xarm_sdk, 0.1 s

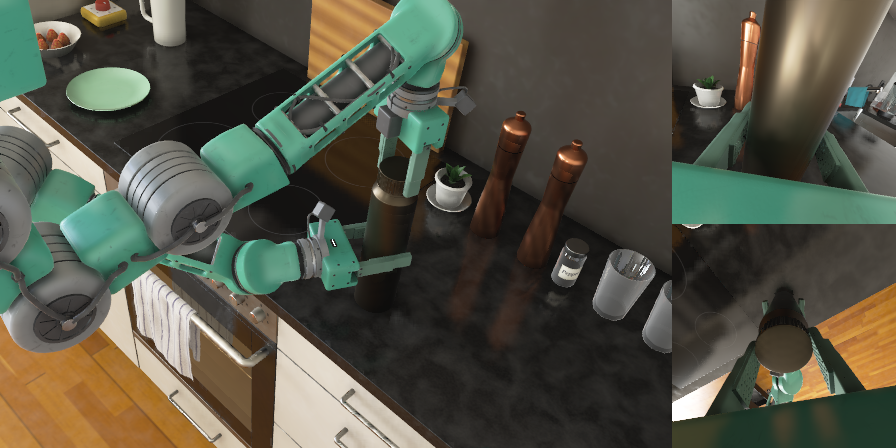R 566 -333 270, -1 0 -100, -30 -95 0, 60. L 585 -344 131, 87 -49 1, -49 -87 0, 68. Base. Camera -123 -775 906, 58 46 -67, 68 -73 8
right.set_servo_cartesian([566.2, -333.4, 270.3, 179.8, 0.5, -17.7])
right.set_gripper_position(490)
left.set_servo_cartesian([584.9, -344.5, 131.2, 28.9, -89.5, 121.9])
left.set_gripper_position(556)
base.move(0.0, 0.0, 0.0)

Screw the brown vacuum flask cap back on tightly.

right.set_servo_cartesian([566.3, -333.4, 269.2, 180.1, 0.0, -19.2])
right.set_gripper_position(415)
left.set_servo_cartesian([584.9, -343.8, 131.2, 17.3, -89.4, 135.1])
left.set_gripper_position(477)
base.move(-0.2, 0.0, 0.0)
